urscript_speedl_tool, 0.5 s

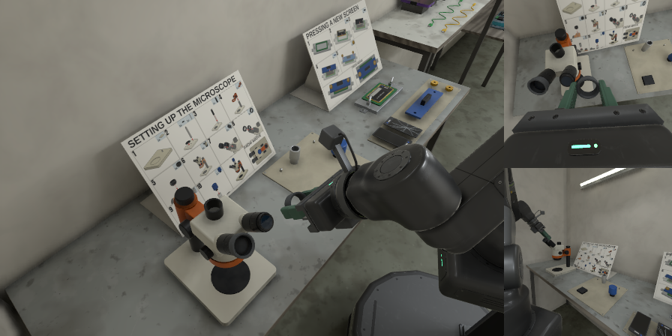R 66 462 359, -48 74 47, 73 4 69, 41. Base. Camera 1564, -2 72 70, 100 3 0

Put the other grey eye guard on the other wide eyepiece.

speedl(in_tool([-0.007, -0.092, 0.021, 0.01, 0.10, -0.11]), a=5)
rq_move(184)
set_base([0.000, 0.000, 0.000])
